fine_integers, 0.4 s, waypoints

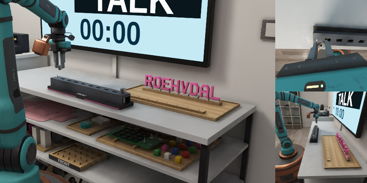R 319 409 121, 1 0 -100, 68 -73 1, 24. Base. Camera 14 -1197 416, 40 88 -25, 91 -41 3
31915,40898,12065,29203,11478,66,2384,0,0,0

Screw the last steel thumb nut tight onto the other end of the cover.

30577,42291,9913,28966,12042,17,29,-5,7,0
